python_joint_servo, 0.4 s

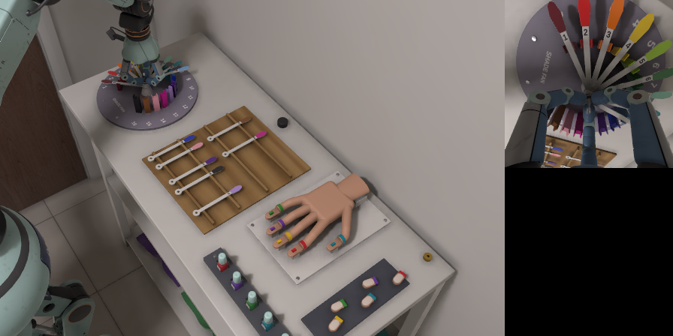R joints -30 47 82 -4 46 38, 481 302 847, -3 1 -100, 100 -8 -3, 10, tips 0 -13 133, 12 6 133, -11 7 133. Torso joints 281. Base. Camera 78 -766 1829, 37 52 -77, 82 -57 0
arm.servo_j([-0.531, 0.824, 1.429, -0.065, 0.798, 0.655])
arm.gripper.move(0.010)
arm.move_thumb(0.000, -0.013, 0.133)
arm.move_index(0.012, 0.006, 0.133)
arm.move_middle(-0.011, 0.007, 0.133)
torso.move(0.281)
base.move(0.000, 0.000, 0.000)

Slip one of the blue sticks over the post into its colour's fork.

arm.servo_j([-0.530, 0.829, 1.428, -0.065, 0.792, 0.654])
arm.gripper.move(0.000)
arm.move_thumb(0.000, -0.010, 0.131)
arm.move_index(0.007, 0.003, 0.129)
arm.move_middle(-0.006, 0.005, 0.130)
